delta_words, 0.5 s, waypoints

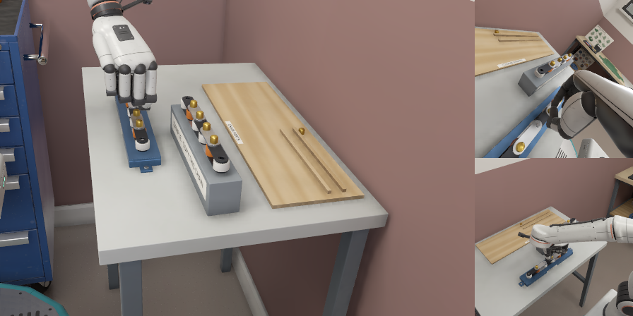R -181 477 989, 0 100 0, 59 0 -80, 0, tips 24 56 154, 27 75 156, 9 61 100, -14 58 89, -30 56 81. Base. Camera 1392, 4 51 86, 100 -8 0

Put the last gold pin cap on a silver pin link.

R right 11 up 11 away 2 tipaway 0 open 2t500491503i499511501m499500506r500499505l501500504 B500500500
